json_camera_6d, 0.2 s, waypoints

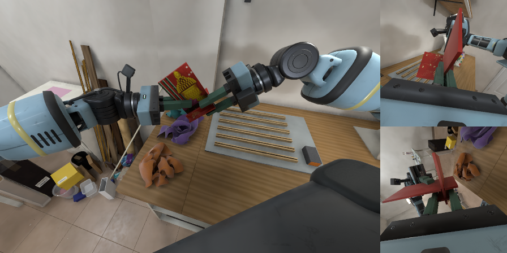R 45 -51 378, -84 42 34, 53 52 67, 25. L -8 -65 381, 99 -8 13, 15 72 -68, 3. Base. Camera 512, 0 -68 -73
{"right": {"position": [0.045, -0.051, 0.378], "rotation": [-0.106, -0.742, 0.662, 0.534, 0.519, 0.667], "gripper": 0.025}, "left": {"position": [-0.008, -0.065, 0.381], "rotation": [0.044, -0.688, -0.725, 0.147, 0.722, -0.676], "gripper": 0.003}, "base": [0.000, 0.000, 0.000]}

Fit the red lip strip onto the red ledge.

{"right": {"position": [0.047, -0.053, 0.378], "rotation": [-0.101, -0.744, 0.661, 0.533, 0.520, 0.667], "gripper": 0.000}, "left": {"position": [-0.010, -0.065, 0.382], "rotation": [0.039, -0.689, -0.724, 0.149, 0.720, -0.678], "gripper": 0.000}, "base": [0.000, 0.000, 0.000]}
